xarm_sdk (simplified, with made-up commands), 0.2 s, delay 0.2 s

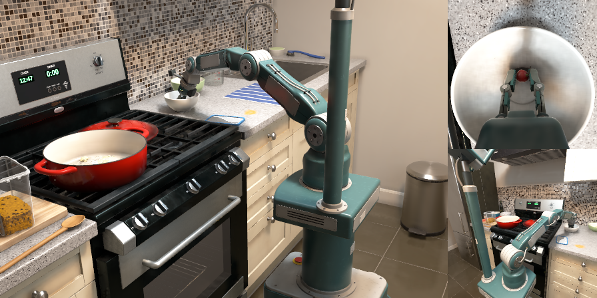R 768 -225 38, 50 -1 -87, 0 -100 1, 20. Base. Camera -503 1431 636, 50 -79 -36, -85 -53 -3
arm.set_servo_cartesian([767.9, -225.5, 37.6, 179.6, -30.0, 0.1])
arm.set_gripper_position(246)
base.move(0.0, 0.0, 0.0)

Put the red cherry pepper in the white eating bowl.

arm.set_servo_cartesian([767.8, -225.0, 37.8, 179.5, -30.0, 0.1])
arm.set_gripper_position(393)
base.move(0.0, -0.2, 0.0)
